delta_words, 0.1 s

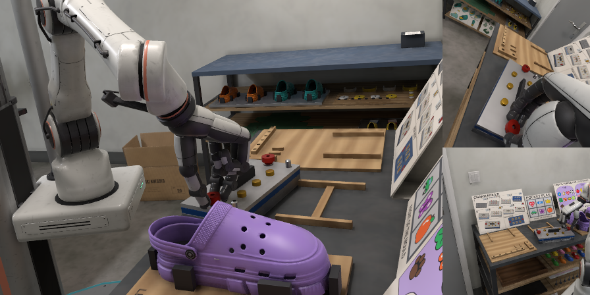R -58 357 811, -1 100 1, 64 0 77, 20, tips 21 46 176, 34 88 178, 9 86 177, -14 57 87, -30 57 78. Base. Camera 1224, -4 31 95, 99 11 0

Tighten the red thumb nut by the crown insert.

R away 1 tipnear 1 cw 23 close 16t502524492i498487496m499489495r500501496l500501497 B500500500
